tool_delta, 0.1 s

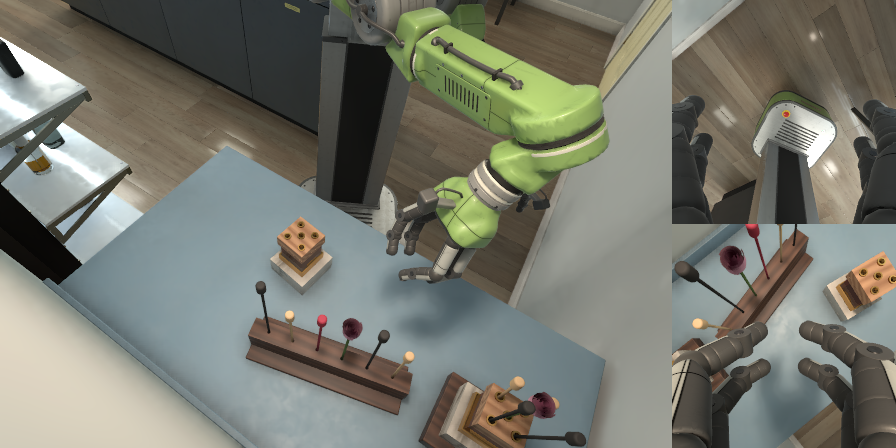R 141 477 265, -43 89 -15, -33 0 94, 25, tips 18 -21 147, 18 21 147, -18 20 146, -18 -21 147. L 402 674 510, 0 100 1, -92 0 -40, 126, tips 18 74 147, 18 -74 147, -18 -74 147, -18 74 147. Base. Camera 1580, 6 83 56, 100 -7 0

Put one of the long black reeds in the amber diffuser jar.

R503487503508514488501t500500500i500500500m500500500r500500499 L500500500500500500500 B500500500
